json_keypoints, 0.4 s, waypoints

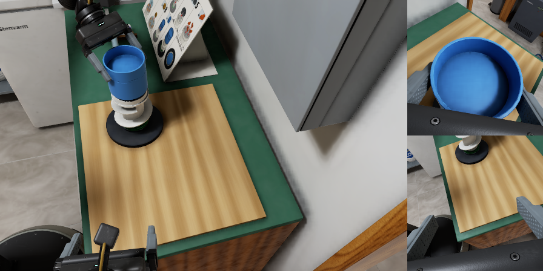R 453 -133 281, 2 76 -65, 100 0 3, 110. L 462 309 248, 50 -62 -60, -78 -63 0, 99. Camera 541 -329 837, 12 57 -81, 99 -12 6
{"right": {"points": [450.3, -224.1, 358.1, 387.8, -132.3, 278.8, 517.7, -132.8, 282.3]}, "left": {"points": [401.4, 384.0, 319.9, 415.8, 271.7, 248.2, 508.3, 346.6, 248.2]}}

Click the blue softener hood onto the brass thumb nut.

{"right": {"points": [450.5, -224.4, 357.9, 388.0, -132.5, 278.7, 518.0, -133.2, 282.1]}, "left": {"points": [412.3, 370.3, 322.1, 426.2, 266.9, 241.6, 511.1, 335.4, 242.1]}}
